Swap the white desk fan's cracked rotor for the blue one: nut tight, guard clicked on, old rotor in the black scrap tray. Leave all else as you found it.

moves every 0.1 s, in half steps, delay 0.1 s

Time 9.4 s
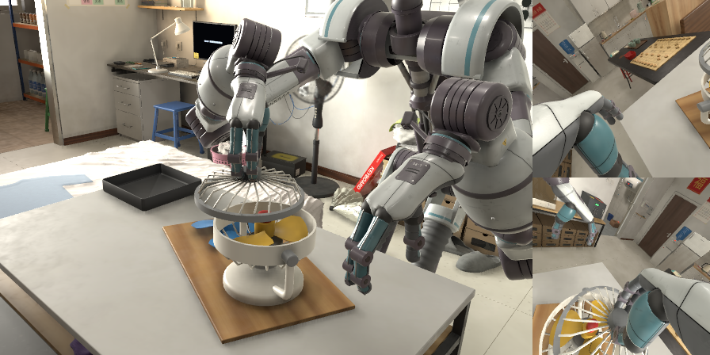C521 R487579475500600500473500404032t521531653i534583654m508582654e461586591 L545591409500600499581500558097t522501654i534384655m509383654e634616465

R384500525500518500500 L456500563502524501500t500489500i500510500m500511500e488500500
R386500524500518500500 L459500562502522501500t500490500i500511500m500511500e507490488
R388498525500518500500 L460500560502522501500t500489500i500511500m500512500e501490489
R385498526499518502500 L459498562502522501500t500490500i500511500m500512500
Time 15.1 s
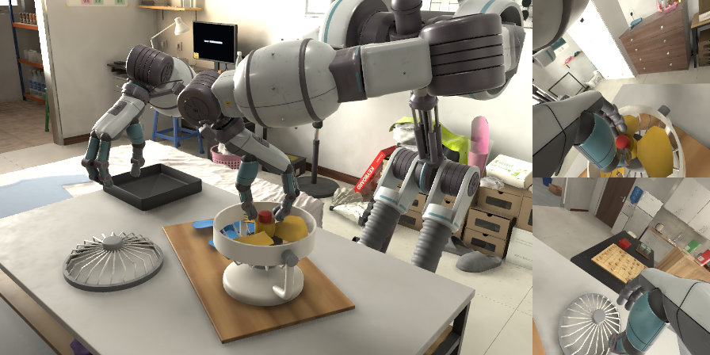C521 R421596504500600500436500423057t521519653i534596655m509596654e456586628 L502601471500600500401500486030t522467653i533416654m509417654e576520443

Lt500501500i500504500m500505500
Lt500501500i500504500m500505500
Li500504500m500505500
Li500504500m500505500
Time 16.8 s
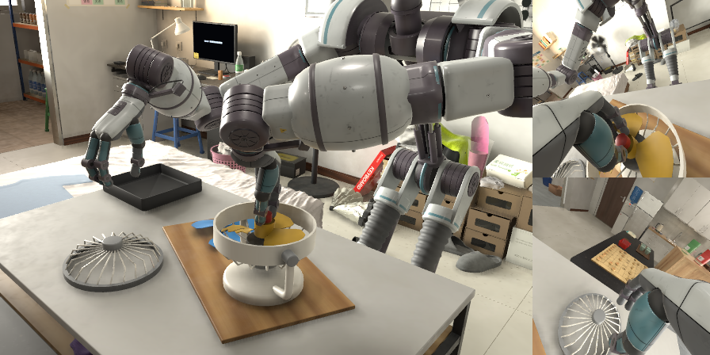C521 R421596504500600500436500423057t521519653i534596655m509596654e456586628 L502602471500600501490501400014t516462652i535426654m509428653e601525432

L504504500499474502500t514467487i496516494m499514494e524494493
L503502499498428499500t514469488i496515494m499512494
L504500500500396500500t512471489i497514494m499510495e598474479
L507500499499394502500t509472490i497516494m500508496
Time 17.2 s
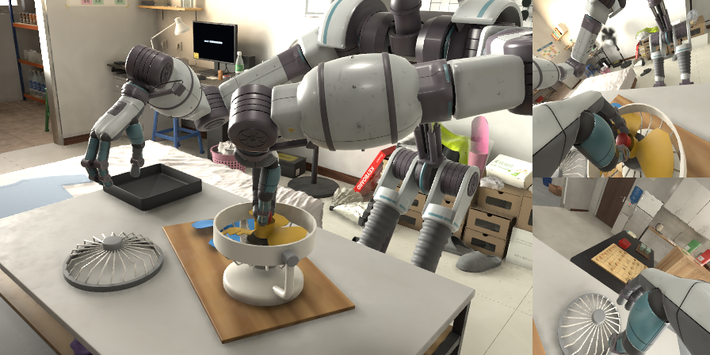C521 R421596504500600500436500423057t521519653i534596655m509596654e456586628 L501602471501600500521499402015t521462653i534424654m508430653e611522429

L508500502501404503500t507474491m500507497e580452491
L504500505501420503500t506476492
L504500505501436503500m500507497
L504500505501446503500m500506497
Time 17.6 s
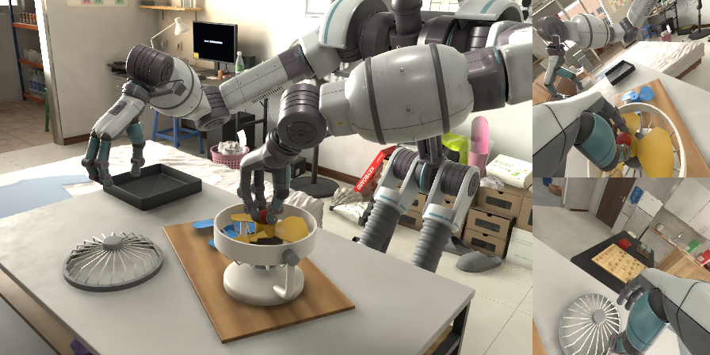C521 R421596504500600500436500423057t521519653i534596655m509596654e456586628 L502602471501600500575500434015t523462653i534423654m508430653e623512428

Re500500500 L503500504499448502500e508428511
L502500501497448501500t505477492i497517494
L501500503497452501500e494434515
L501500503499454502500e507480504
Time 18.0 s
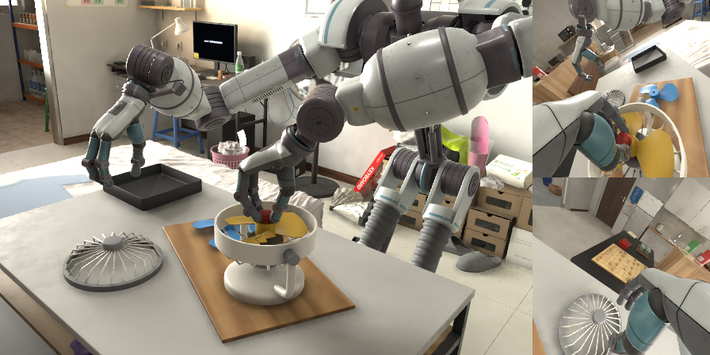C521 R421596504500600500436500423057t521519653i534596655m509596654e456586628 L502602471500600500594500465015t523462652i535423654m508431653e624498431

L501500503500456500500e516524493
L500500500500454500500e518548487
L500500500499454502500t504477493m500505498
L500500500497448501500
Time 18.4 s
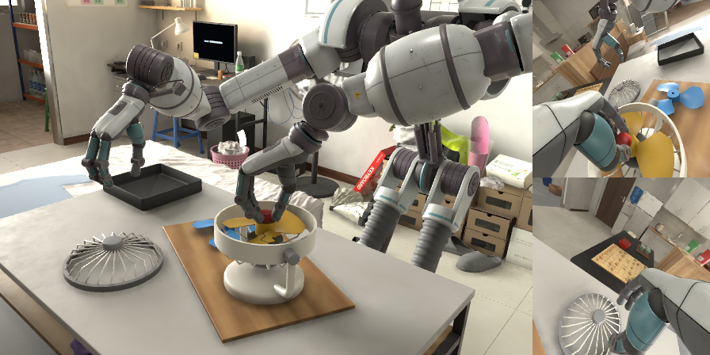C521 R421596504500600500436500423057t521519653i534596655m509596654e456586628 L502602471501600501600499496015t523462652i535423654m508431653e627505429

L497500501497436501500i496517494
L497500501497426501500
L498500499497418501500e445518504
L498500499497406501500
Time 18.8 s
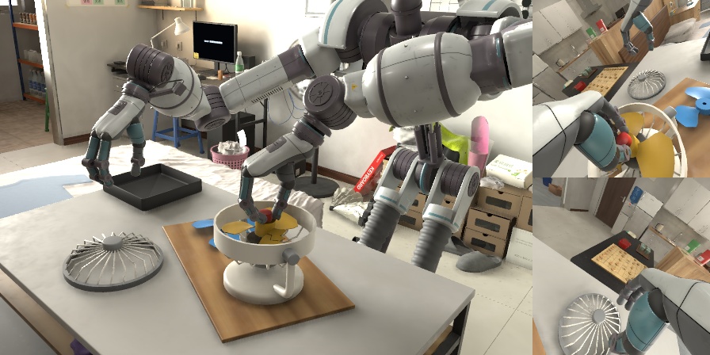C521 R421596504500600500436500423057t521519653i534596655m509596654e456586628 L503602471500600501591499540015t523463653i534423654m509431653e621510429

L497500501497392501500e395504517
L497500501498382499500
L496500500496376498500e368512533
L496500500497374496500
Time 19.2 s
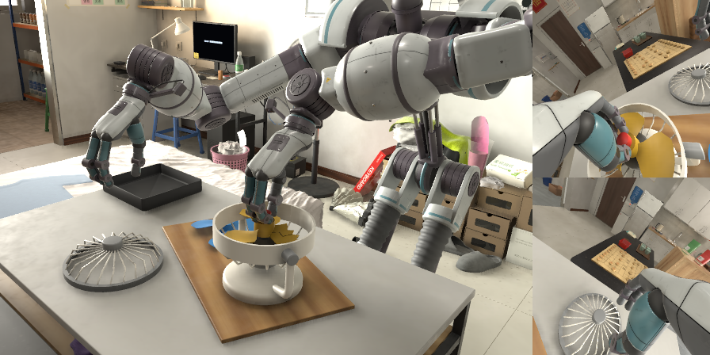C521 R421596504500600500436500423057t521519653i534596655m509596654e456586628 L503602471499600502538498592016t523463653i534423654m509431653e600513433

L497500501497374496500t503476492i497516494m500503498e375490550
L498500499497374496500e381438563
L498500499496382495500e394412569
L499498497497422496500e435438549
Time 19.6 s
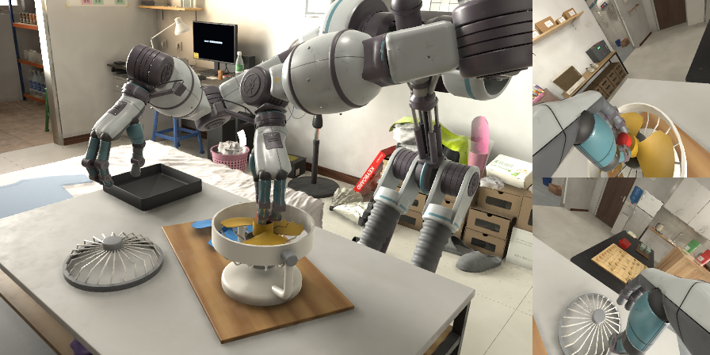C521 R421596504500600500436500423057t521519653i534596655m509596654e456585628 L502602471498600501454498589016t522463653i533424654m509431653e578505444

hold
L502498496499494497500
hold
hold
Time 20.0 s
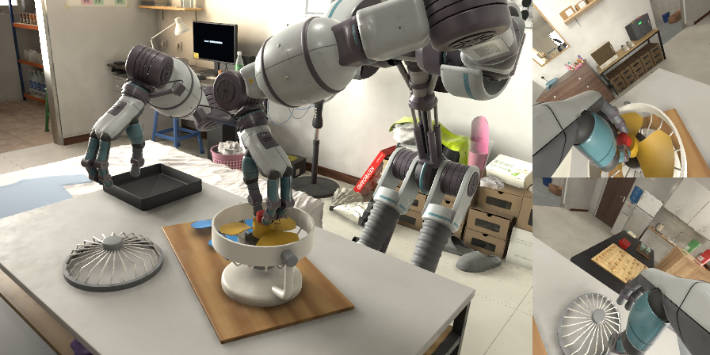C521 R421596504500600500436500423057t521519653i534596655m509596654e456586628 L502602472499600500434499575016t522463653i533423654m509430653e575502446

L502496496t502482495i498512496m500503499
L502492496t501494499i499504499m500501500
Lt500501500i500499500m500499500
hold
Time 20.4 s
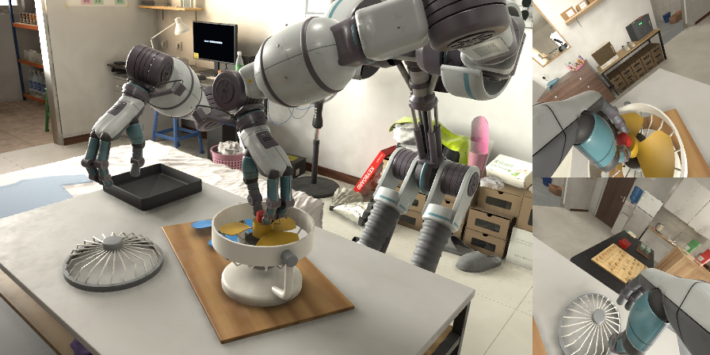C521 R421596504500600500436500423057t521519653i534596655m509596654e456586628 L502601471500600500434500575017t522464653i533423655m509430654e575502446

Lt500500499i500499500
L501496498500508500500i500499500m500499500
L501498498500550500500t500501500i500497500m500497500e522478494
L499500497500594500500t500505500i500494500m500490500
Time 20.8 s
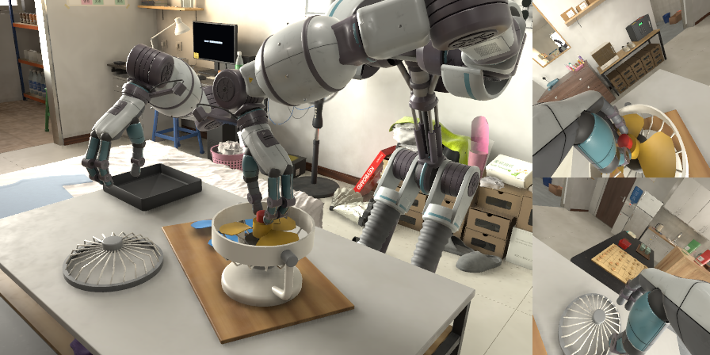C521 R421596504500600500436500423057t521519653i534596655m509596654e456586628 L502601471500600500437500578021t522466653i533421655m509428654e576500446

L501498498500620500500m500485500e572462473
L503498499500626500500m500486500e592464466
L502498501502626501500t500500501m500494501e608474461
L502502501502626501500t500498500m500500501e621488459
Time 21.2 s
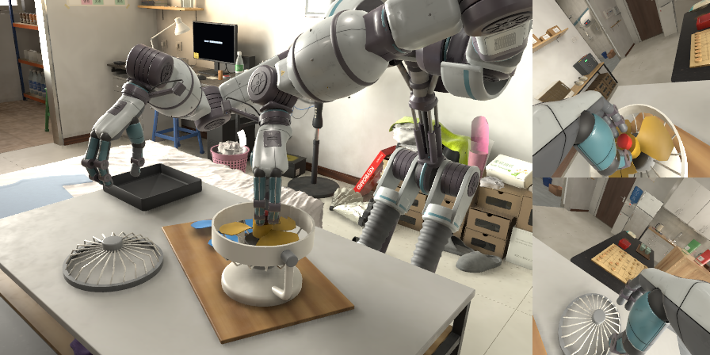C521 R421595504500600500436500423057t521519653i534596655m509596654e456586628 L502601471501600500514500599036t521471653i533416655m509413653e592493440

L500500500502624501500e626494462
L502500501501622503500e622496469
L502498501503610504500
L503498499504598502500e573484492
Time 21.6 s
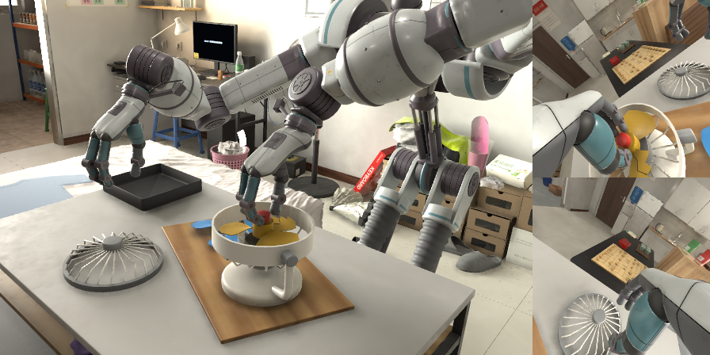C521 R421596504500600500436500423057t521519653i534596655m509596654e456586628 L502601471501600499584500555034t522469653i533415655m509415654e614491434

L501500498504586502500
L496498498504564502500e514460512
L497498501502542501500
L497498501502530501500
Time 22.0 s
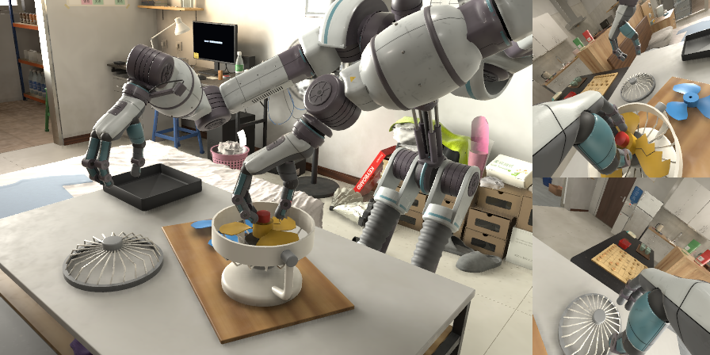C521 R421596504500600500436500423057t521519653i534596655m509596654e456586628 L502601471500600500600500505034t522469653i533415655m509415654e618484436

L502500501502528501500e475454525
L501500498502528501500e467444532
L499498497500528500500e473460524
L498500499500526500500e499506497
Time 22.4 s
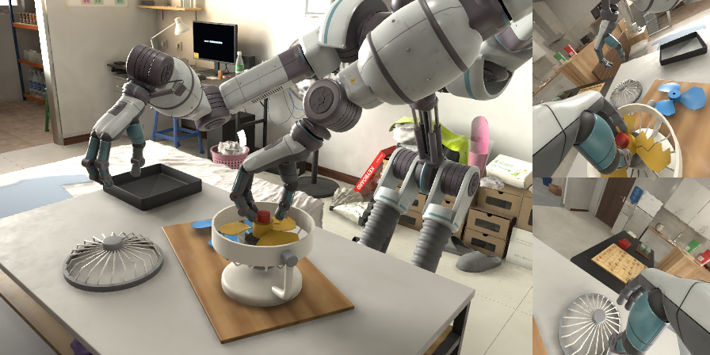C521 R421596504500600500436500423057t521519653i534596655m509596654e456586628 L502601471499600500599501484034t522469653i533415655m509415654e613476441

L498502499500528500500
L500504500501530498500e545598452
L501502498501538498500
L502500501500544500500
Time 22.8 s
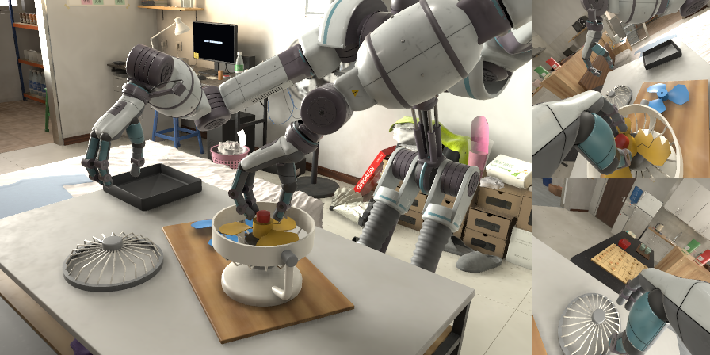C521 R421596504500600500436500423057t521519653i534596655m509596654e456586628 L502601471500600500595500468034t522469653i533415655m509415654e618485436

L499498502502550501500
L499498502502550501500
L499500502502552501500e491570488
L500502500500568500500
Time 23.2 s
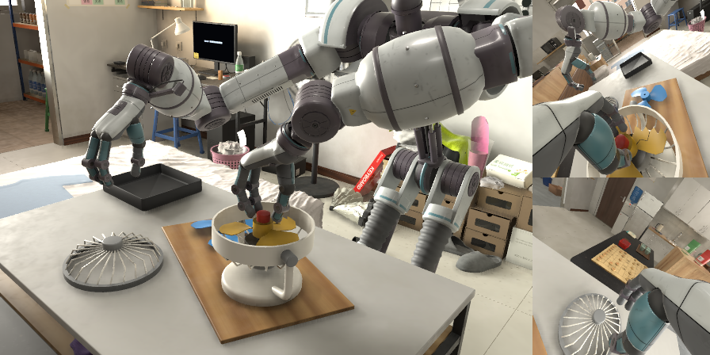C521 R421596504500600500436500423057t521519653i534596655m509596654e456586628 L502600471500600500576500435034t522469653i533415655m509415654e622509429

L499502502500584500500e443558500
L497502501501600498500
L496502503499612497500e396534518
L498506504499622497500e377522528
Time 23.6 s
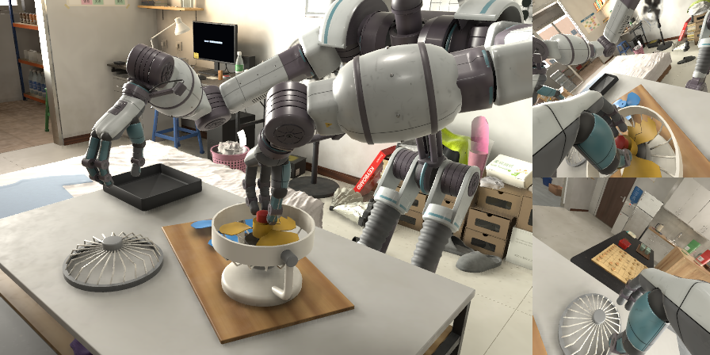C521 R421595504500600500436500423057t521519653i534596655m509596654e456585628 L502600471499600500535501406034t522469653i533415655m509415654e614518429

L497500501498626499500e372506537
L497500501496626498500e380492544
L499500502495626497500e387478548
L499502502495626497500e401470548
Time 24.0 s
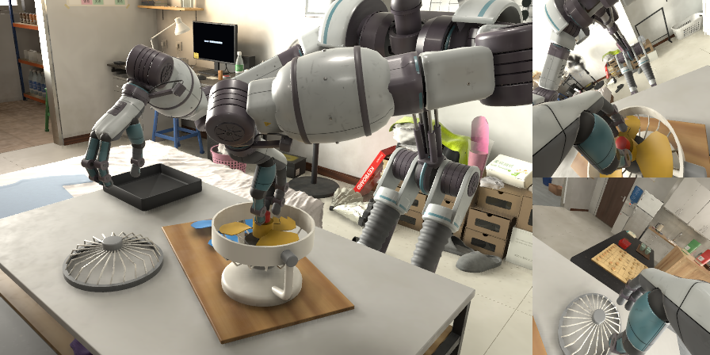C521 R421596504500600500436500423057t521519653i534596655m509596654e456585628 L502601471498600502442500418034t522469653i533415655m509415654e586520437

L500502500495626497500t499499501e420472543
L498496499494604499500
L500500500495558497500
Lt500498500
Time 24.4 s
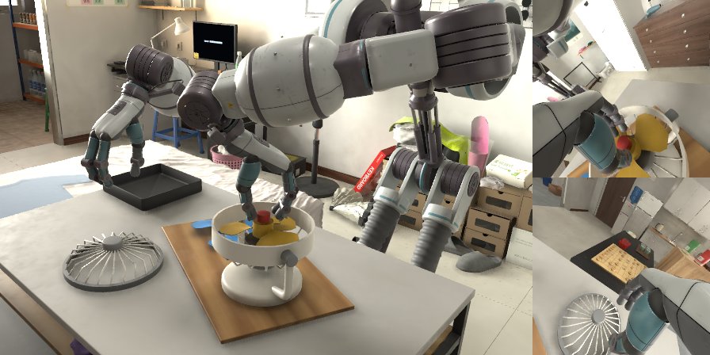C521 R421596504500600500436500423057t521519653i534596655m509596654e456586628 L502601472499600502403500477035t521470654i533415655m509415654e576517443

Lt500498499
L501502498497500501500
L500500500
hold
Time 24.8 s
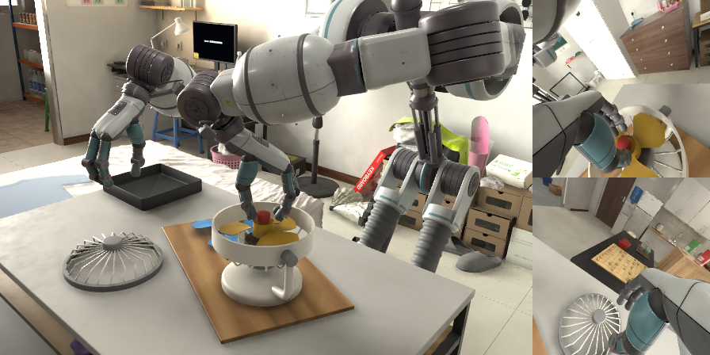C521 R421596504500600500436500423057t521519653i534596655m509596654e456586628 L502601471500600501401500485034t521469653i533415655m509415654e575516443

hold
hold
L502502496
Lt501498500
hold
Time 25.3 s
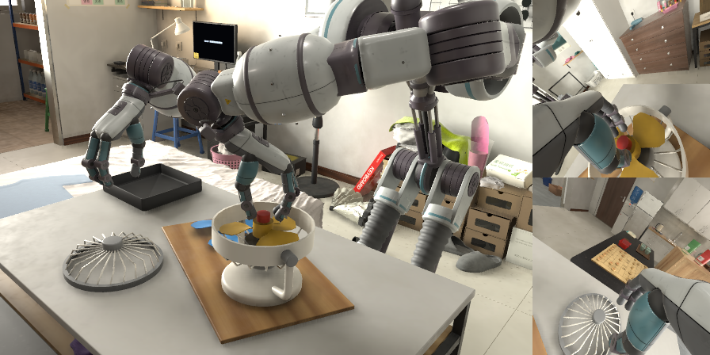C521 R421596504500600500436500423057t521519653i534596655m509596654e456586628 L502601471500600500401500485034t521469653i533415655m509415654e575516443

hold
L496498498t501499500i500503500m500503500
L495498497i500505500m500505500
hold
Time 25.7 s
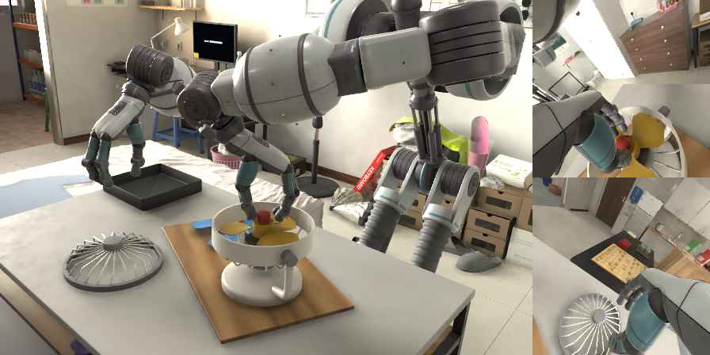C521 R421596504500600500436500423057t521519653i534596655m509596654e456586628 L502601471500600500401500485031t521469653i533418655m509417654e575516444

Li500505500m500505500
Li500505500m500505500
Li500505500m500505500
Li500505500m500505500
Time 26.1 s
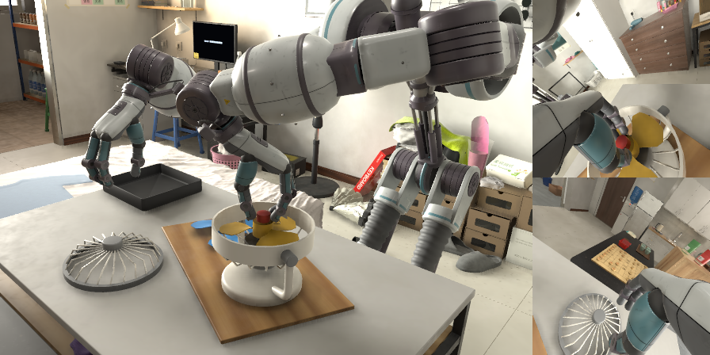C521 R421596504500600500436500423057t521519653i534596655m509596654e456586628 L502601471500600500401500485025t521468653i533424655m509423655e575516444

Lt500501500i500505500m500505500
Lt500498500i500501500m500501500
Lt500491498i499503498m500503498
Lt501481495i499507497m500507496
L497500501500492500500t502474492i498512495m499511494e499494502
L497500501500452500500e513502493
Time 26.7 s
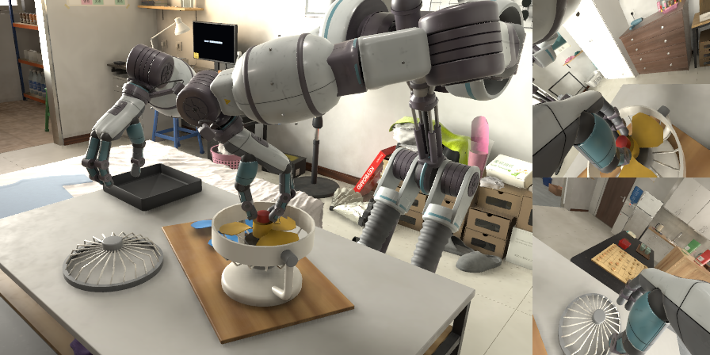C521 R421596504500600500436500423057t521519653i534596655m509596654e456586628 L502601471500600500401500485019t521465653i534426654m509426654e575516444

L500502500500406500500i498513496m499512495
L500502500500380500500t502480494i498512496m500511495e562520466
L500502500502374501500t502477493i498513496m500512495
L498500499502374501500e599506456
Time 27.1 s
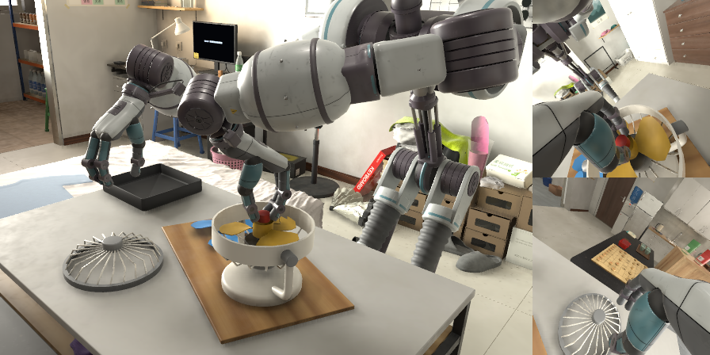C521 R421596504500600500436500423057t521519653i534596655m509596654e456586628 L501601471500600499430499429018t521464652i534426654m509426654e585519438

L499500497502374501500e613498457
L499500497501374503500e620490461
L502502496503374504500e623480467
L502502496503384504500
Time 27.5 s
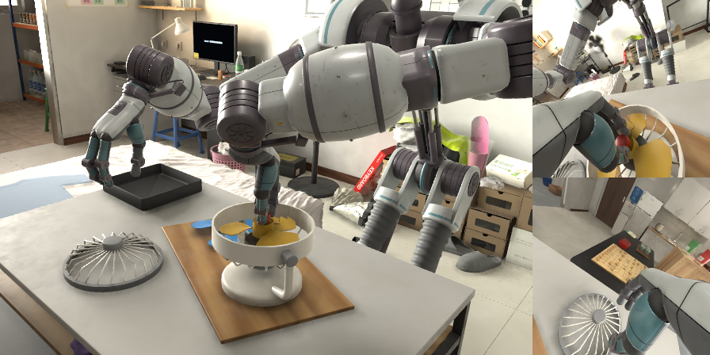C521 R421596504500600500436500423057t521519653i534596655m509596654e456586628 L501601471501600499510498400018t521464652i534427654m509426654e607516431

L502502496503394504500e591456488
L502502496501408503500
Re500500500 L502500496501426503500e542432507
L502502496501440503500
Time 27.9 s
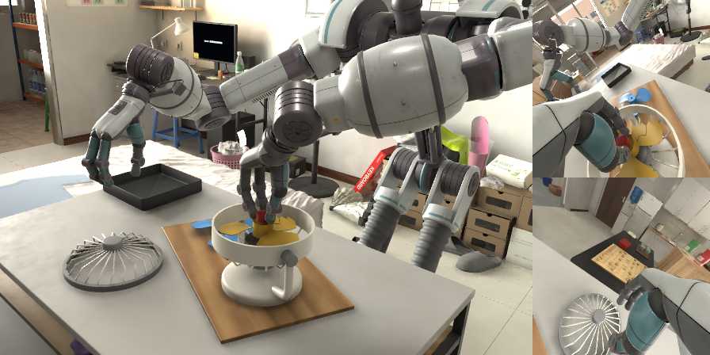C521 R421596504500600500436500423057t521519653i534596655m509596654e456586628 L501601471501600500572499431017t521464652i534427655m509425654e620505430

L502502496499444502500e498404524
L502502496499446502500
L502502496499456502500
L503502495499466502500
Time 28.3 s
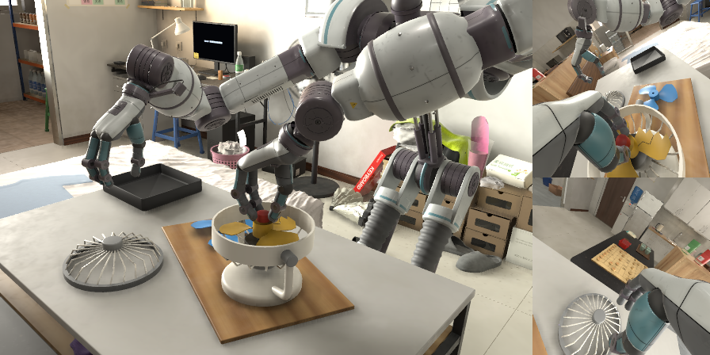C521 R421596504500600500436500423057t521519653i534596655m509596654e456586628 L501601471500600501593500463017t521463652i535426655m509425654e617485436

L503502495498474499500e451408551
L503502495498476499500e464440537
L505504496498476499500t503478493i497514495e491478513
L505502496500476500500
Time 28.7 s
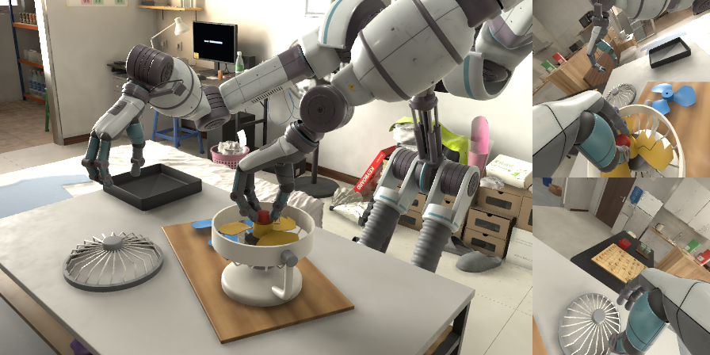C521 R421596504500600500436500423057t521519653i534596655m509596654e456586628 L501601471500600500598500479017t521464652i535426655m509425654e610474443

L504502497500476500500
L502502496500476500500e538560464
L502502496498476499500e535564465
L504502497498476499500e531564469
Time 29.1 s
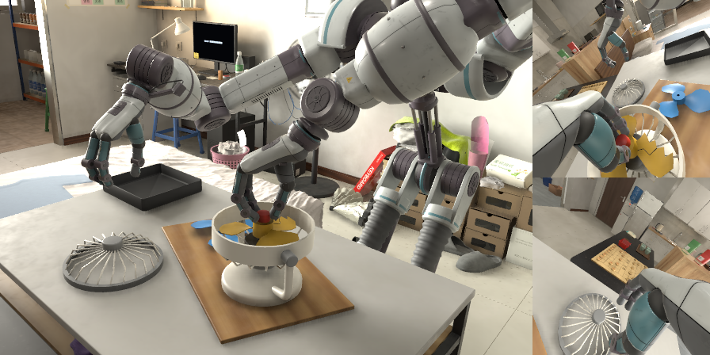C521 R421596504500600500436500423057t521519653i534596655m509596654e456586628 L501601471500600501600500496017t522463652i535426655m509425654e615480439

L504502497500468500500e531574469
L504502497499446502500e521584470
L504502497499426502500
L502502496497414501500
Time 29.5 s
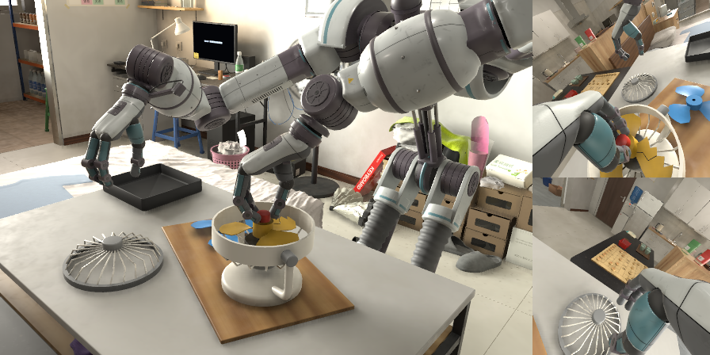C521 R421596504500600500436500423057t521519653i534596655m509596654e456586628 L501601471500600501596500527017t522463652i535426655m509426654e619497432

L501502498498402499500e424518509
L503502499498390499500e397504521
L503502499498380499500e377500533
L503502499496376498500
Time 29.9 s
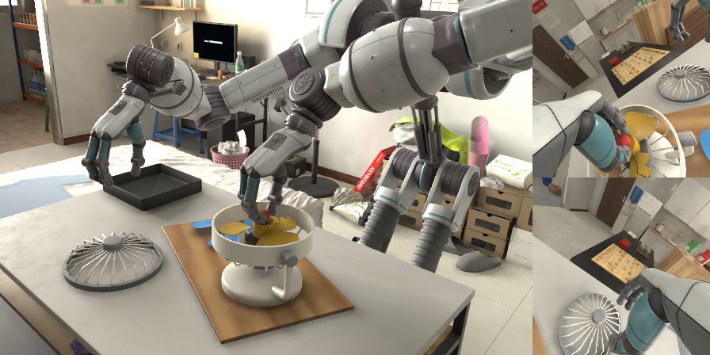C521 R421596504500600500436500423057t521519653i534596655m509596654e456586628 L501601470499600502555499583017t523464653i535426655m509426654e602500435

L501500498497374496500e376508544
L502502501497374496500e386510545
L502500501499374497500e404522541
L502502501499386497500t502476493m499510496e424506538
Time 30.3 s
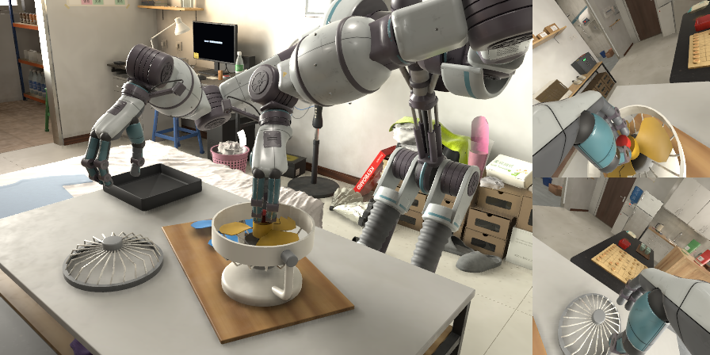C521 R421596504500600500436500423057t521519653i534596655m509596654e456586628 L502601470498600501471499596017t522465653i535427654m509427654e581503443

L500500500499430497500e451486530
L500500500499472497500
hold
Lt503483496i497509497m500507497
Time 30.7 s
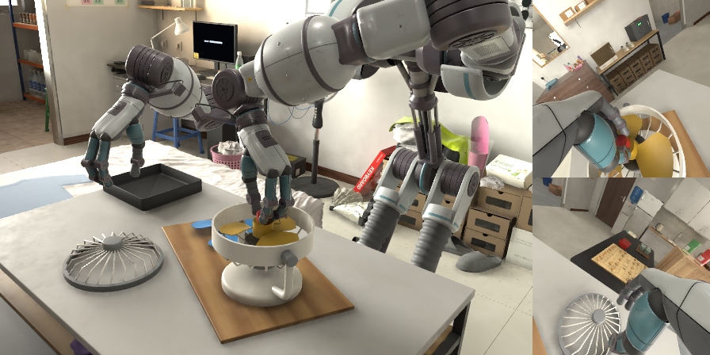C521 R421596504500600500436500423057t521519653i534596655m509596654e456586628 L501601470499600500433499575017t521464653i534427654m508427654e575501446

Lt502488498i498506498m500505498
L502500501t500496499i500502499m500501499
L502498501t500500499i501500500m500499500
hold
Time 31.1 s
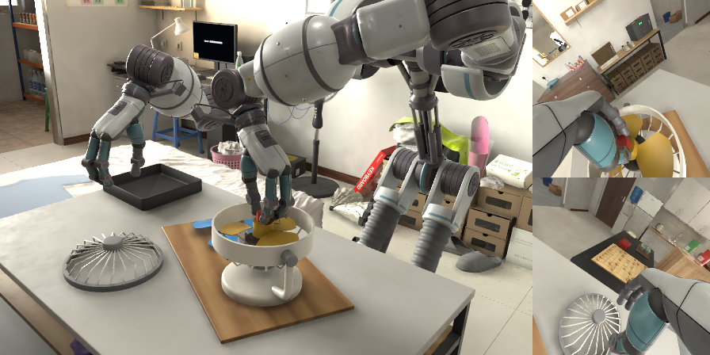C521 R421596504500600500436500423057t521519653i534596655m509596654e456586628 L502601470500600500434499575019t522466653i534426655m508426654e575501446

Lt500500499i500499500m500499500
Lt499500500m500499500
L500498500500512500500t500503500i500497500m500496500
L500500500500554500500t500506501i500490500m500491500e522478494
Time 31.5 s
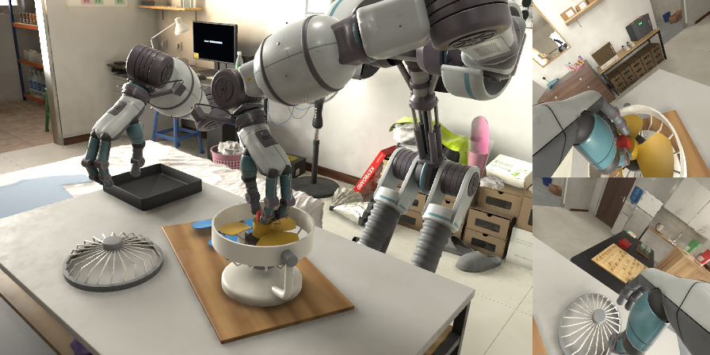C521 R421596504500600500436500423057t521519653i534596655m509596654e456586628 L502600470500600500436500576023t521468653i535425655m509424654e575501446

L501500498500598500500i499489499
L503498499500620500500t500502500i499492499e572464473
L503498499499626502500t500499500i499498500e591464468
L500498500501626503500t500497500
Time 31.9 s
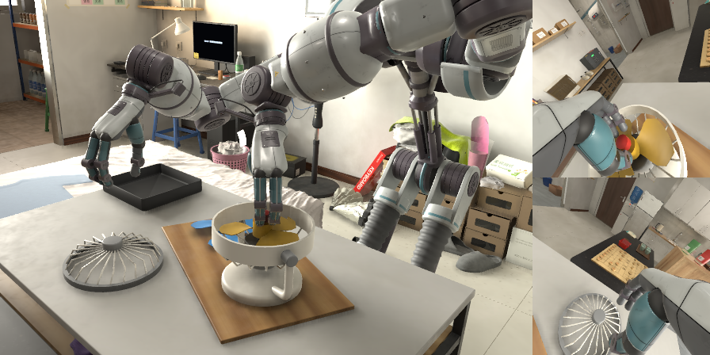C521 R421595504500600500436500423057t521519653i534596655m509596654e456586628 L501600470501600500505500600036t522472653i534415654m509416654e587494442

L500502500502626501500t500497500e624490456
L499498497502624501500e629494461
L501498498501620503500e618494471
L503498499503608504500
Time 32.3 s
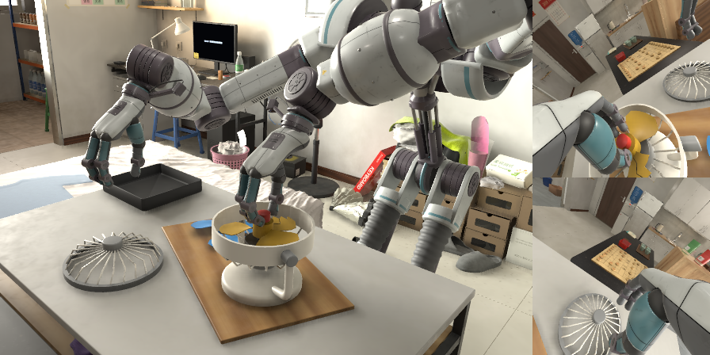C521 R421596504500600500436500423057t521519653i534596655m509596654e456586628 L501601470501600499579499561033t522469653i534415655m509416654e610492435

L502498501504594502500e567482494
L500498500504582502500
L496498498504562502500
L498500499504544502500e497464514
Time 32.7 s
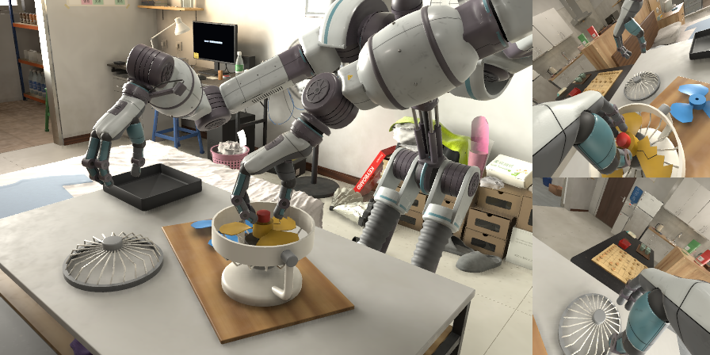C521 R421596504500600500436500423057t521519653i534596655m509596654e456586628 L502601471501600499599499512033t522469653i534415655m509416654e618488435

L498498499502532501500
L500498500502530501500
L500500500501528498500
L498498499500528500500e483476514
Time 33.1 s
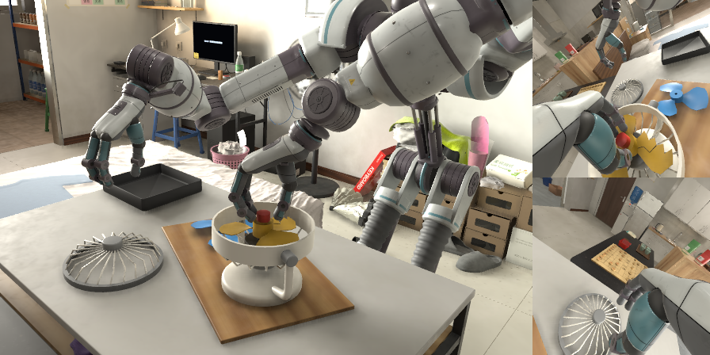C521 R421596504500600500436500423057t521519653i534596655m509596654e456586628 L502601471500600500599500486033t522469653i534415655m509416654e614478440

L496498498500528500500
L500502500502530501500e537578461
L501502498500534500500e550612450
L503502499501542498500
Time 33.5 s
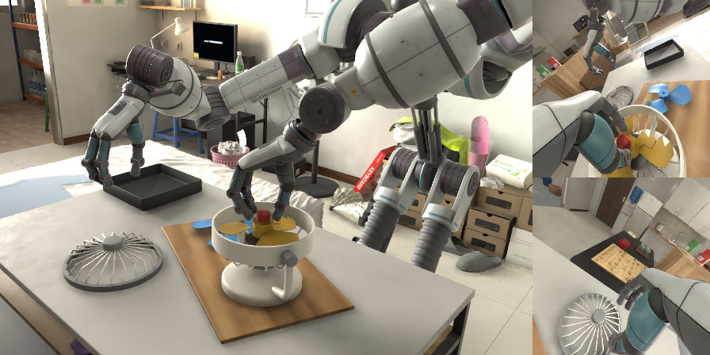C521 R421596504500600500436500423057t521519653i534596655m509596654e456586628 L501600471500600500594500465033t522469653i534416655m509416654e619489434

L501500498502548501500
L499500502502550501500
L499502502500550500500e493570487
L499500502500560500500
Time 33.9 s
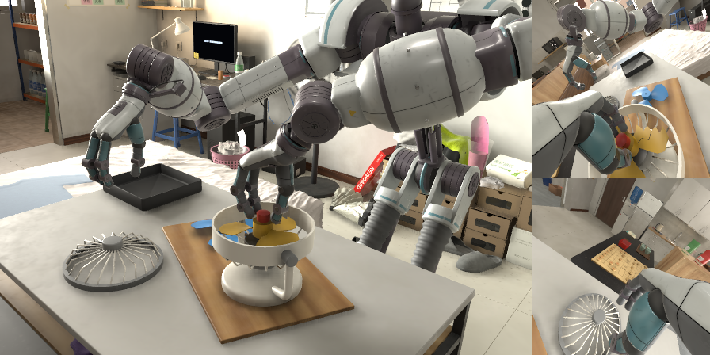C521 R421596504500600500436500423057t521519653i534596655m509596654e456586628 L501600470500600500579500439033t522469653i534416655m509416654e623505430

L499502502501578498500e451560498
L499504502501592498500
L496502500500606500500e405540514
L497500501498618499500
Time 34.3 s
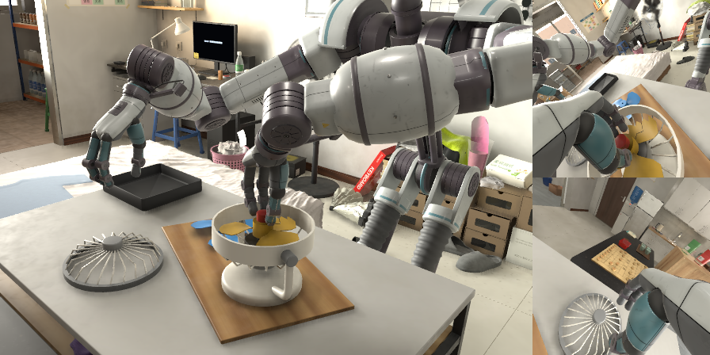C521 R421596504500600500436500423057t521519653i534596655m509596654e456586628 L502601470499600500526501403033t522469653i534416655m509416654e611520429

L496498503498624499500e372512534
L498504504497626496500e375504541
L497502501497626496500e383478547
L500500500495626497500e393470549
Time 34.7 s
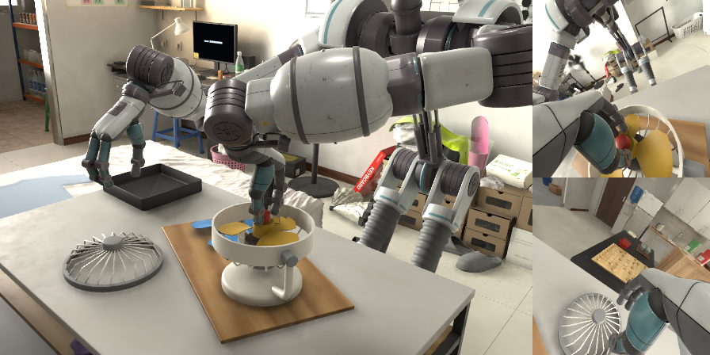C521 R421596504500600500436500423057t521519653i534596655m509596654e456586628 L501601471498600502452501413033t522469653i534416655m509416654e594522434

L500500500494626499500e411472545
L500500500494622499500e434476537
L500498500495582497500
L501500498495536497500
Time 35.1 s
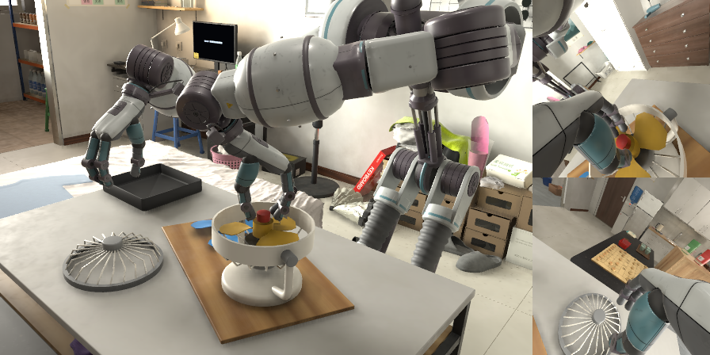C521 R421596504500600500436500423057t521519653i534596655m509596654e456586628 L501600471499600502402499479033t522469653i534416655m509416654e577518442

hold
hold
hold
hold
